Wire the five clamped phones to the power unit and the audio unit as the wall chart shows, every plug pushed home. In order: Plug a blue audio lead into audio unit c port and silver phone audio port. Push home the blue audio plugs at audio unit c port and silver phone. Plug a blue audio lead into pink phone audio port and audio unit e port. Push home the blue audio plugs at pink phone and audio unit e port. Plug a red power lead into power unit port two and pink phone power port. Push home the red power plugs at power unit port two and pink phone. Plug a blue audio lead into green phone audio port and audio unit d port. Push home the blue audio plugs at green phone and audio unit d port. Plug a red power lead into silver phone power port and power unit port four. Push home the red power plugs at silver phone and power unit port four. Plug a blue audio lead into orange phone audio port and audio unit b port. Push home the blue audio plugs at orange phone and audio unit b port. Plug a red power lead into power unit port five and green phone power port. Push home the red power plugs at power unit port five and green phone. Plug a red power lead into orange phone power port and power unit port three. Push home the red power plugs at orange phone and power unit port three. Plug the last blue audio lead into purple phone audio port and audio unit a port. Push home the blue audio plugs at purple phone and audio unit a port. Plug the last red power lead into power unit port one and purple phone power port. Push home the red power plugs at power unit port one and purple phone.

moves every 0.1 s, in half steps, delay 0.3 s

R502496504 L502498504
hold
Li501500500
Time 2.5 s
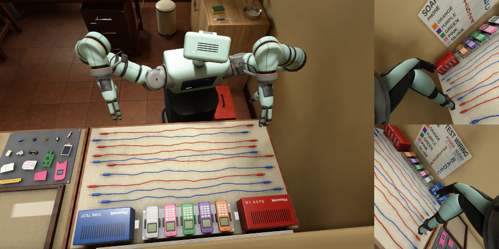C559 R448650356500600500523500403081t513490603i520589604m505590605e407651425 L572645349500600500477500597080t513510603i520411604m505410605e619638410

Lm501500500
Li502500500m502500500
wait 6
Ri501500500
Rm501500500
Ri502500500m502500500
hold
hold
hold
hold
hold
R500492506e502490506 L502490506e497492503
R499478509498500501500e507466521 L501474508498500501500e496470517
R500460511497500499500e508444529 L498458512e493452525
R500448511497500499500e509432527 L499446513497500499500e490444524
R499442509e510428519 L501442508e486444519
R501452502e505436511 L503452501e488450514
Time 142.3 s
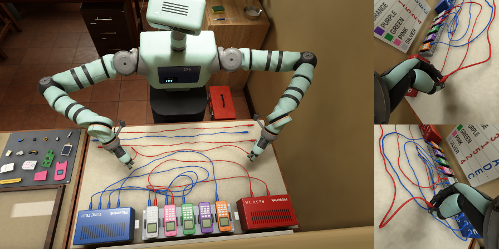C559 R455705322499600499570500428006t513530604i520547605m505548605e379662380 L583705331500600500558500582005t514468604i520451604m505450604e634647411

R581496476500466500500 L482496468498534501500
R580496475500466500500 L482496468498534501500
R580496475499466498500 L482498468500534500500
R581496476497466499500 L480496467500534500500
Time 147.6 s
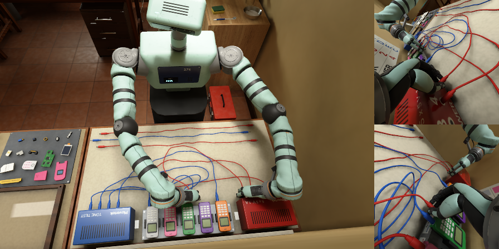C559 R515712288500600500600500506008t514528605i521549606m505549605e453670345 L571711292500600500600500505007t514470604i520449605m505450605e599667363

R497496519471500497500t500497499 L497496519471500497500e552506541
R495498519466500497500 L495498519465500500500t500502500
R495500519464500496500 L495498519463500500500t499503500m500499500
R497502519464498496500 L497500519464498498500
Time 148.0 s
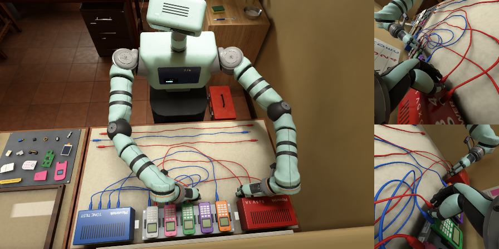C559 R515712290501599486600500506013t514527604i521552605m505552605e442674345 L571712294502599486600499505012t514471604i520447605m505447605e609668370

R496500517466498497500t500499501i500501500m500501500 L496500517464498498500t499502501
R496500517466500497500t499500501i500502500m500502500 L496500517464500498500t499502501
R496502517464500498500 L496502517464500498500
R496502517464498498500 L496502517465500500500
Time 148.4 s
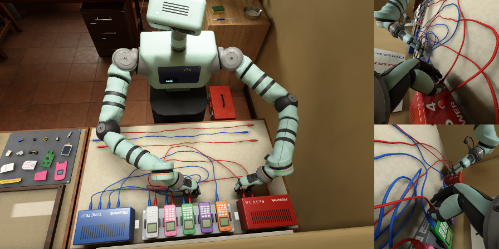C559 R515712293503591459600500507015t514525603i521552606m505552605e431679348 L571712297503591459600500507015t513474604i520447605m505446605e619671382

R497500514471498497500i499500500 L497500514470500500500
R498500512475500498500 L498500510476500499500i500499500
L498498505487500499500
R497498503496500500500t500499501
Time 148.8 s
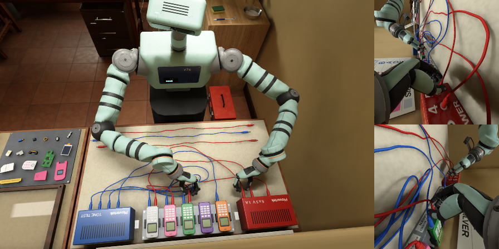C559 R515712295505578437600500507016t513525604i521554606m505554605e425685352 L570712299504577437600500507016t513476605i520447605m505446605e625675391

L497498503
hold
Rt500503500i500497500m500497500 Lt500496500i500503500m500502501
R498500501t500506500i500494500m500495500 L497502503t500494500i500505500m500504501
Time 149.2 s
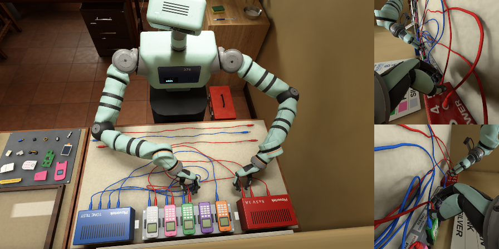C559 R515713296505573432600500507017t513525605i520554606m505554605e424687353 L570712300504573432600500507017t513476605i520446605m505446605e626676393

R498502501t500506500m500495500 L496506502499498498500t500494500i500505500m500505500
Rt500506500i500494500m500495500 Lt500494500i500506500m500506500
Rt500506500i500494500m500495500 Lt500494500i500506500m500506500
Rt500506500i500494500m500495500 Lt500494500i500506500m500506500
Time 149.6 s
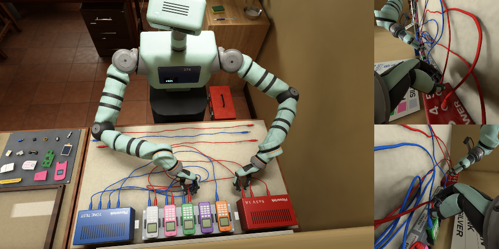C559 R515713295505573432600500507008t513529605i520549606m505550605e424688353 L570714300505573432600500507009t513471605i520450606m505450606e626676393

Rt500501500i500493499m500499500 Lt500499499i500506499m500501499
Rt500502499i500494498m500498499 L499498503i500506499
Rt500511496i499495498m500494497 Li500506499
Rt501518494i498494498m499492496 Lt500495499i499501500m500503499
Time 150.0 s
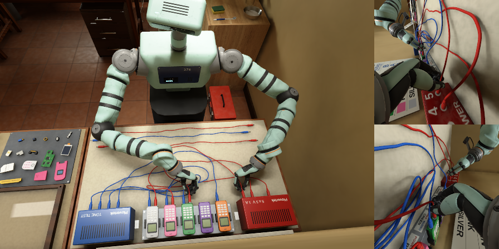C559 R515713296505573432600500507001t513532606i520543606m505547606e424688353 L570714300505573432600500508001t513468606i520456606m505453607e626676393

Rt502521492i497493497m499490495 L498496501t501488497i498502499m500505498
R498496496 L498494496t501487497m500506498
R498496490 L499492492t501488496i499503498
R496498491 Lt501487495i499505498m499507497
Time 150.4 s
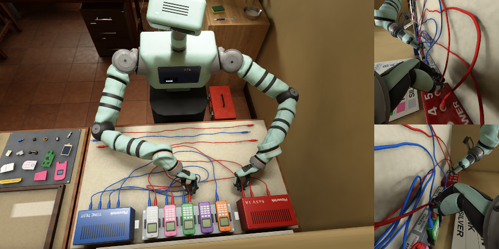C559 R515713295505573432600500507000t513534605i520540605m505547606e424688353 L570714300505573432600500508000t513468605i520458605m505454606e626677393

L500496494t500486495m499508496
Lt500485494i498506498m499509496
Lt501483493i498507497m499510495
hold
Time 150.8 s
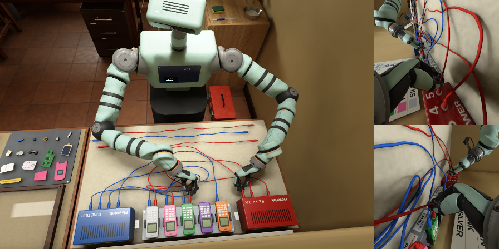C559 R515713295505573432600500508000t513535605i520540605m506548606e425687353 L570713299505573432600500507000t514466605i520458605m506453606e625677392

L501498493
R495500489 L502498490
R491500484 L505496487
R492500482 L505496485
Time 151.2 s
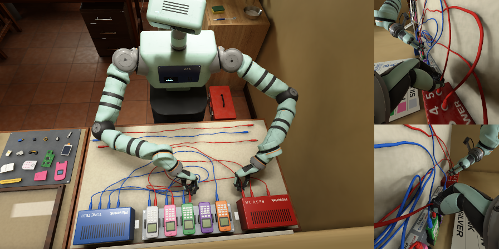C559 R515713295505573432600500508000t513535605i520540605m506548606e425687353 L570713299505573432600500507000t514466605i520459605m506453606e625677392

R492500477 L503498481
R494504476 L504502483
R497504482 L503502486
R495502483 L503500486
